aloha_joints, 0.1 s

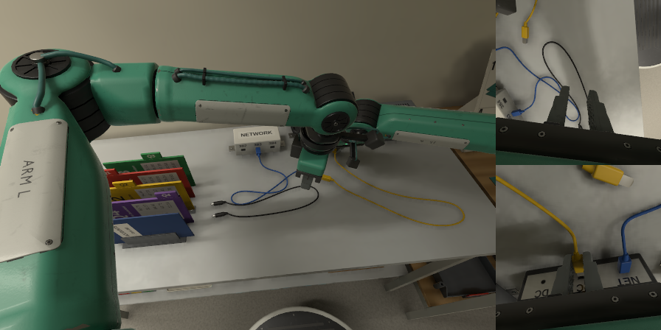R joints 69 35 -89 94 -126 71 -115, 659 -153 34, 34 0 -94, 0 100 0, 14. L joints 95 19 -99 112 91 -81 156, 466 -2 182, 0 0 -100, -90 43 0, 26. Torso joints 613. Base. Camera 178 134 643, 59 -1 -80, -8 -100 -5
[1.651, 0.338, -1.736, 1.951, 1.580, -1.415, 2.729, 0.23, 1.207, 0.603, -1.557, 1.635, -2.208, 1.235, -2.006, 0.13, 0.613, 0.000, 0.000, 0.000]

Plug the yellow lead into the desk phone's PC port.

[1.651, 0.338, -1.736, 1.951, 1.580, -1.415, 2.730, 0.23, 1.209, 0.593, -1.554, 1.608, -2.201, 1.228, -2.021, 0.00, 0.613, 0.000, 0.000, 0.000]
